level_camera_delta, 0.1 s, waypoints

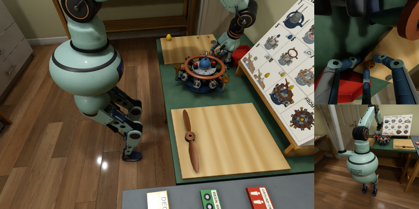R 295 518 780, -10 94 33, -26 -35 90, 35, tips 0 -25 147, 23 13 147, -23 13 146. Base. Camera 1342, -3 74 67, 100 4 0

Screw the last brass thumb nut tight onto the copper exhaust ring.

R500503500500500500489t500505500i495497500m505498499 B500500500
